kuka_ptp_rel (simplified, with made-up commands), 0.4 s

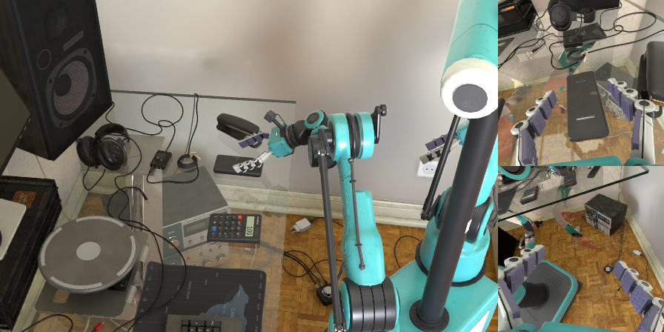R joints 75 26 155 50 111 102, 283 -422 836, 59 54 -60, 36 -84 -40, 116. L joints -40 55 137 123 -79 83, 672 -91 794, 68 50 -53, 60 -80 0, 91. Torso joints 25. Camera -420 972 2190, 51 -52 -69, -71 -71 0

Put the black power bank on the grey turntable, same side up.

L: PTP_REL {A1 -0.11, A2 0.09, A3 -0.04, A4 0.11, A5 -0.12, A6 0.16}
